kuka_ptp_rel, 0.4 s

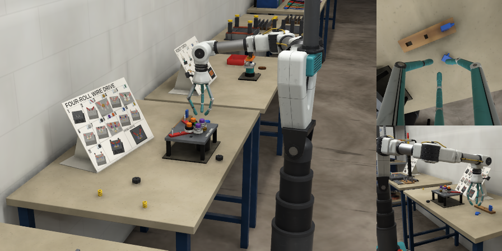R joints 80 62 -88 72 -93 81 -37, 578 -431 65, 0 1 -100, -67 -74 0, 38, tips 0 -26 200, 22 13 200, -22 13 200. Torso joints 367. Base. Camera -434 1847 927, 40 -85 -35, -90 -43 -1

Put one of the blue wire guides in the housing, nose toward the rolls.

PTP_REL {A1 -2.02, A2 0.17, A3 -0.09, A4 -2.35, A5 0.35, A6 -2.09, A7 -3.63}
GRIP(37.5)
